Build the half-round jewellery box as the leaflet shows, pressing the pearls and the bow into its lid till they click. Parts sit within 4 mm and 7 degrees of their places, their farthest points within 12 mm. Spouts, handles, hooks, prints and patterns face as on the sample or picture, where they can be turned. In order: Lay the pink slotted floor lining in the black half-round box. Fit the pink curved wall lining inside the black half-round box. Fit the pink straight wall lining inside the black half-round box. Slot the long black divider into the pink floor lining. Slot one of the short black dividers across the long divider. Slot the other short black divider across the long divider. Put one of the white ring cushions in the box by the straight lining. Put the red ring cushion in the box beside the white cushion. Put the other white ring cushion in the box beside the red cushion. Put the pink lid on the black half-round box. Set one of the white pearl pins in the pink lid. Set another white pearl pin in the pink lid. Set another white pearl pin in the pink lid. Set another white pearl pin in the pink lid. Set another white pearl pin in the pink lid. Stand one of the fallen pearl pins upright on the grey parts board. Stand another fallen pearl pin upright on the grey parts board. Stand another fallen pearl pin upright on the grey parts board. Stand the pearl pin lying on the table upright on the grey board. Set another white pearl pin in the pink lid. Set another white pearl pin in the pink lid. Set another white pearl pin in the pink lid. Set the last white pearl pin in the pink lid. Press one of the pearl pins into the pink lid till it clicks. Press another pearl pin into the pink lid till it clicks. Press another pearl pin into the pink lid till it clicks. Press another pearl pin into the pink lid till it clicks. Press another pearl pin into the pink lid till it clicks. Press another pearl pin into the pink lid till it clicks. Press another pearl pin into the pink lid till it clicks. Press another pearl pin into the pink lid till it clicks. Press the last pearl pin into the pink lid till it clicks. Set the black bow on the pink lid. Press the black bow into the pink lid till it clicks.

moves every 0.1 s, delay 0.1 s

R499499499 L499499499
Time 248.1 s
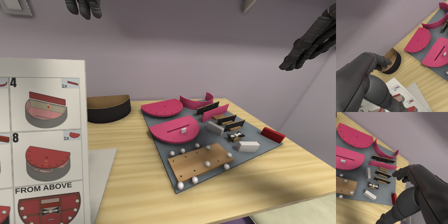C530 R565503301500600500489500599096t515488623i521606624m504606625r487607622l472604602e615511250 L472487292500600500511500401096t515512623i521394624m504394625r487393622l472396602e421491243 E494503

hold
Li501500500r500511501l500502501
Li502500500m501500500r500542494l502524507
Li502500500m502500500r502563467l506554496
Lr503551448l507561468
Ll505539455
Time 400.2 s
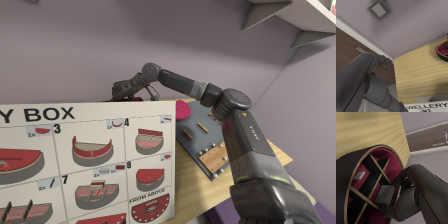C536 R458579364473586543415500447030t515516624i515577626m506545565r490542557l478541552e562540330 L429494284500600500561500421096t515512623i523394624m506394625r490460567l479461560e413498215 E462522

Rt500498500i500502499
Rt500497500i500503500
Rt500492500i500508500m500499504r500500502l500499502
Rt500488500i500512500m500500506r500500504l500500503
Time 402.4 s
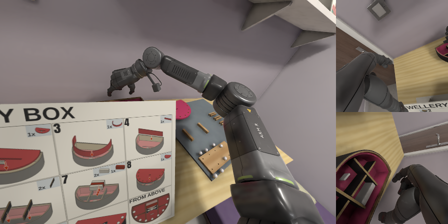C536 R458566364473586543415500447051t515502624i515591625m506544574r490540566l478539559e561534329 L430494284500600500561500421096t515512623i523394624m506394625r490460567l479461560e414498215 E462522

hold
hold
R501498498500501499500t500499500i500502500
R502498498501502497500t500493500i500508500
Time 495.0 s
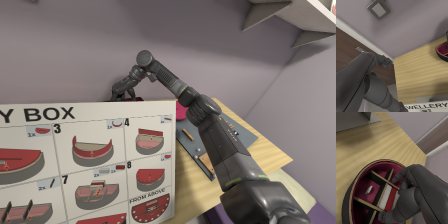C536 R462579358498600500416498446050t515502624i515591626m506544574r491540566l479539560e542551331 L430494284500600500561500421096t515512623i523394624m506394625r490460566l479461560e414498215 E462522

R500495498
R501490499
R501483499
R500478499
R500475498e492485498
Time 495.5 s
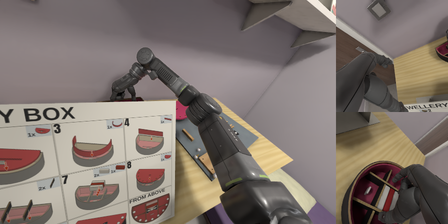C536 R463576358498600500416498446050t515502624i515591626m506544574r491541566l479539560e542549331 L430494284500600500561500421096t515512623i523394624m506394625r490460566l479461560e414498215 E462522

R500475498e492484497
R500480498e494488497
R500486498
R500494499
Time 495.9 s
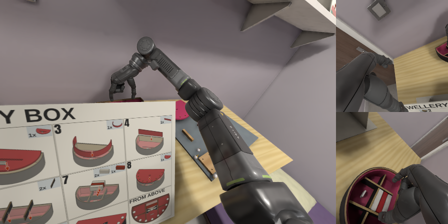C536 R462567358498600500416498446050t515502624i515591626m506544574r491541566l479539560e539544330 L429494284500600500561500421096t515512623i523394624m506394625r490460566l479461560e413498215 E462522

hold
hold
hold
hold
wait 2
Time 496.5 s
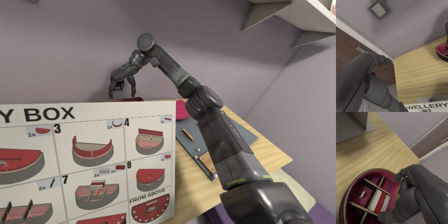C536 R462565358498600500416498446050t515502624i515591626m506544574r491541566l479539560e539542330 L430494284500600500561500421096t515512623i523394624m506394625r490460566l479461560e414498215 E462522

R501499498
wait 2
R500499499
hold
R501498496
R503497492
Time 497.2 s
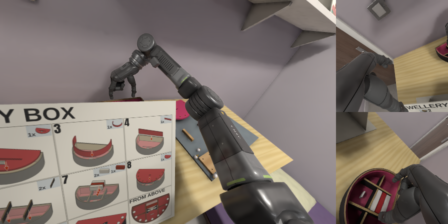C536 R463566358498600500416498446050t515502624i515591626m506544574r491541566l479539560e539543330 L430494284500600500561500421096t515512623i523394624m506394625r490460566l479461560e414498215 E462522

R507494485
R510492478
R511490472
R512490470
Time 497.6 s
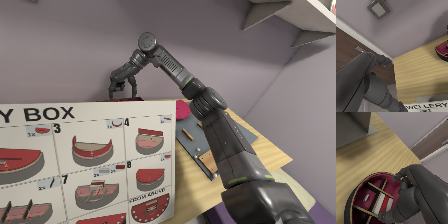C536 R465564353498600500416499446050t515502624i515591626m506544574r491541566l479539560e545544330 L430494284500600500561500421096t515512623i523394624m506394625r490460566l479461560e414498215 E462522

R510491474
R508493481
R504496488499500500500e506498500
R502498494
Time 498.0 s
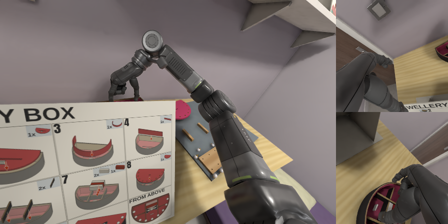C536 R469561343498600500416499446050t515502624i515591626m506544574r491541566l479539560e552545331 L429494284500600500561500421096t515512623i523394624m506394625r490460566l479461560e413498215 E462522

hold
hold
hold
R500496498 L500497498
R500490498e494501498 L501491496e502495501
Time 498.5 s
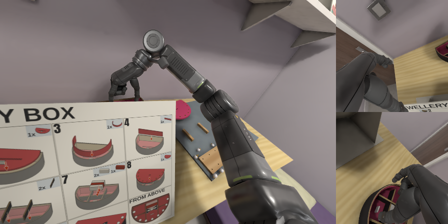C536 R470561342498600499416498446050t515502624i515591626m506544574r491541566l479539560e554544331 L429494284500600500561500421096t515512623i523394624m506394625r490460566l479461560e413498215 E462522

R501483497501500501500e492498496 L502484495e503489500
R501477497e491492493 L503478495501500501500e504482498
R501474497e490485491 L502475496e505480499
R500471498e488481490 L501471498e508478501
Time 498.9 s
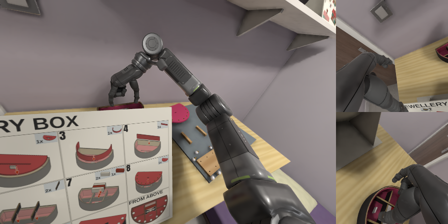C534 R467561344497600500416498446050t515502624i515591626m506544574r491541566l479539560e549549333 L428495286500600500561500421096t515512623i523394624m506394625r490460566l479461560e413500217 E462522

R500471499e488478490 L500471499e509478502
R500473499e490478490 L500474499e508479501
R500476499e492478490 L499476499e506481500
R499477499501500500500e493477490 L499477499501500500500e505481500
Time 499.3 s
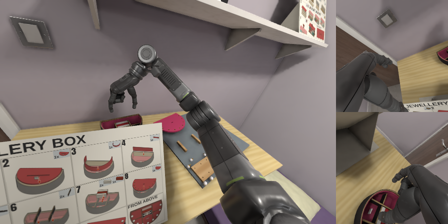C531 R461563351497600500417498445050t515502624i515591626m506544574r491541566l479539560e539553336 L422497292499600500562501422096t515512623i523394624m506394625r490460566l479461560e411504223 E462522

R500477499e493477490 L500478499e505481500
R500477499e493477490 L500478499e506481500
R500479499e494477491 L499479499e506481500
R499479499e493478491 L499479499e506482501
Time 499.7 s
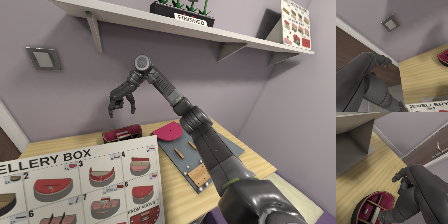C529 R456566357497600500417498445050t515502624i515591626m506544574r491541566l479539560e531556338 L417499298499600501562501422096t515512623i523394624m506394625r490460566l479461560e409507228 E462522

R500480499500500500500e493479491 L499480499500500500500e505483501
R500478499e493476491 L500479499e506481501
R500479499e494476491 L499479499e506481501
R499479499500500500500e493477491 L500479500500500500500e506482502
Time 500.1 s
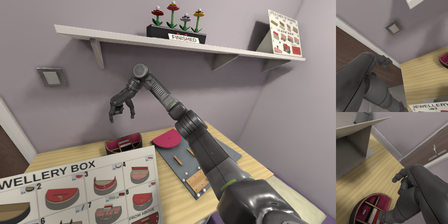C527 R451568361497600500417498444050t515502624i515591626m506544574r491541566l479539560e525558340 L413502302499600501563501422096t515512623i523394624m506394625r490460566l479461560e408511233 E462522

R499479499e491477491 L499479500e507481502
R500480499e492478492 L499480500e506482501
R500481499500500499500e492479492 L499481500e505483501
R500485499e492482492 L499484500500500500500e503485501
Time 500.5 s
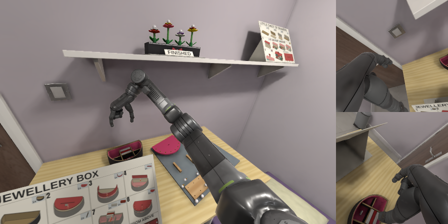C525 R448570365497600500417498444050t515502624i515591626m506544574r491541566l479539560e519559340 L409504307500600500563500422096t515512623i523394624m506394625r490460566l479461560e407513237 E462522

R499489499e493487493 L499490500e500489501
Re495495495 L499496499e498495501
R500500499500500500500
hold
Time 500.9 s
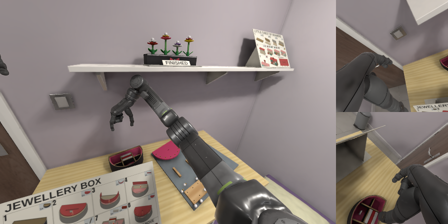C524 R445573368498600499417498444050t515502624i515591626m506544574r491541566l479539560e515561340 L407507310500600500563500422096t515512623i523394624m506394625r490460566l479461560e405516240 E462522

hold
L501497498500500500500
hold
B500498497
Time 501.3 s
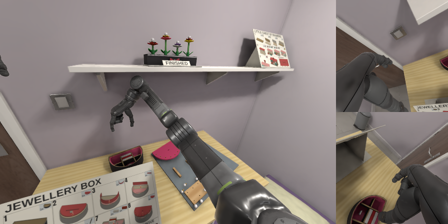C524 R445574368498600499417498444050t515502624i515591626m506544574r491541566l479539560e515561340 L407507310500600500563500422096t515512623i523394624m506394625r490460566l479461560e405516240 E462522

B500493487
B500486472
B499479458
B499473447
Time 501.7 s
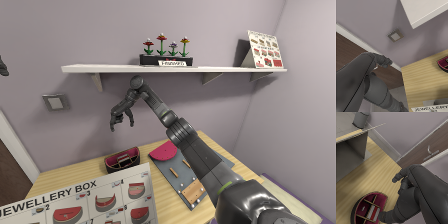C524 R446574368499600500417499444050t515502624i515591626m506544574r491541566l479539560e516561341 L407507310500600500563500422096t515512623i523394624m506394625r490460566l479461560e406516241 E462522

B499468438
B498464431
B497462426
B497462426
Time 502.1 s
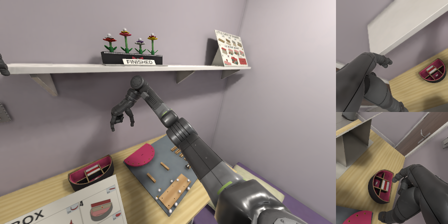C524 R446574368498600499417498444050t515502624i515591626m506544574r491541566l479539560e516561340 L407507310500600500563500422096t515512623i523394624m506394625r490460566l479461560e406516240 E462522

L502498497500500500500 B498464428
L500499497 B498467434
B499471442
B499476453
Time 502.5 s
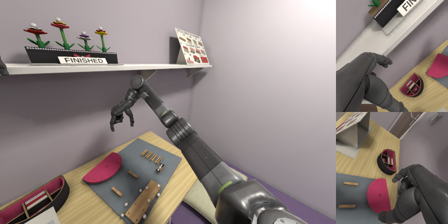C524 R446574368498600499417498444050t515502624i515591626m506544574r491541566l479539560e515561340 L407507309500600500563500422096t515512623i523394624m506394625r490460566l479461560e405516239 E462522

B499482466
R498498497 B500490480
hold
hold
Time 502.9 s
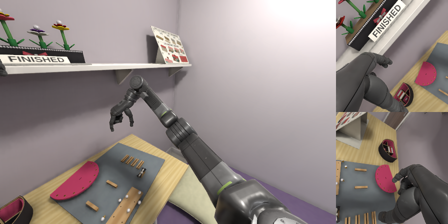C524 R445574367498600499417497444050t515502624i515591626m506544574r491541566l479539560e513561339 L406507309500600499563500422096t515512623i523394624m506394625r490460566l479461560e403516239 E462522

hold
hold
hold
hold
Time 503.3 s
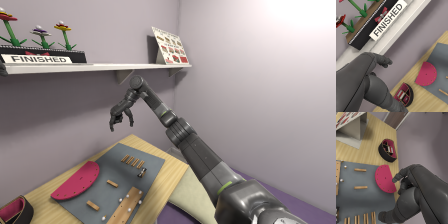C524 R445573368498600499417498444050t515502624i515591626m506544574r491541566l479539560e515561340 L407507310500600500563500422096t515512623i523394624m506394625r490460566l479461560e406516240 E462522

hold
hold
hold
E505502
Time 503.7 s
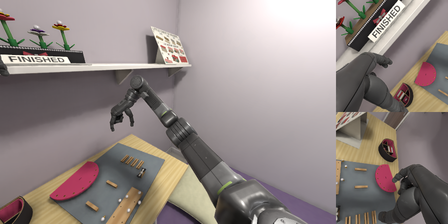C524 R445574368498600499417498444050t515502624i515591626m506544574r491541566l479539560e515561340 L407507310500600500563500422096t515512623i523394624m506394625r490460566l479461560e405516240 E462522

E524510
E556524
E590538
E616549
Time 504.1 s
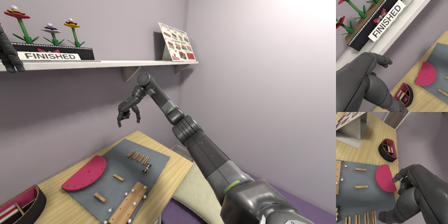C526 R458573373498600499413498451050t515502624i515591626m506544574r491541566l479539560e524560339 L414506318500600500556500417096t515512623i523394624m506394625r490460566l479461560e406515248 E467524

E627554
E622552
E601544
E568529
